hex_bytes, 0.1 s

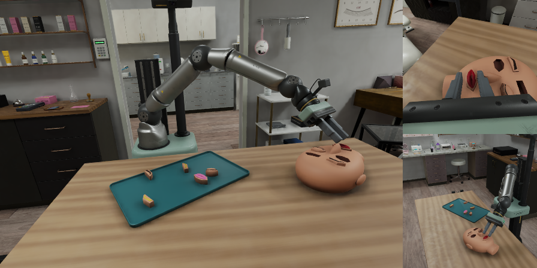R 402 252 614, 46 60 -66, -82 0 -57, 28. Camera 363, -2 34 94, 100 5 0

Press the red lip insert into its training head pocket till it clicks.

8117FA816800800800BDE
